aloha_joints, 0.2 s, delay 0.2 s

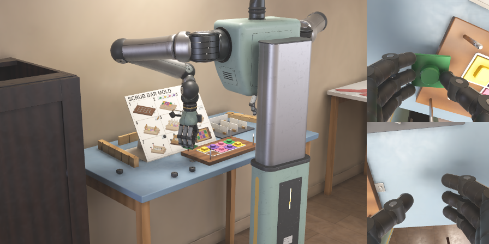R joints 106 63 -127 131 -67 -10 -125, 368 -300 969, 1 0 -100, 16 -99 0, 34, tips 0 -27 144, 23 25 146, 0 25 146, -23 26 147. L joints 86 35 -121 140 -69 -27 -52, 268 163 921, 0 -1 -100, 45 -89 1, 28, tips 0 24 145, 23 -23 146, 0 -22 147, -23 -22 147. Torso joints 846. Base. Camera -1496 1323 1638, 81 -52 -28, -54 -84 -1
[1.503, 0.615, -2.113, 2.451, -1.210, -0.479, -0.915, 0.22, 0.000, 0.024, 0.145, 0.023, -0.023, 0.146, 0.000, -0.022, 0.147, -0.023, -0.022, 0.147, 1.845, 1.100, -2.223, 2.290, -1.172, -0.174, -2.186, 0.27, 0.000, -0.027, 0.144, 0.023, 0.025, 0.146, 0.000, 0.025, 0.146, -0.023, 0.026, 0.147, 0.846, 0.000, 0.000, 0.000]

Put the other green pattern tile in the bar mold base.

[1.454, 0.235, -2.084, 2.340, -1.228, -0.457, -0.909, 0.11, 0.000, -0.008, 0.129, 0.023, -0.007, 0.141, 0.000, -0.005, 0.141, -0.023, -0.005, 0.141, 1.844, 1.097, -2.223, 2.291, -1.171, -0.176, -2.184, 0.27, 0.000, -0.028, 0.145, 0.023, 0.026, 0.146, 0.000, 0.025, 0.147, -0.023, 0.026, 0.147, 0.846, 0.000, 0.000, 0.000]
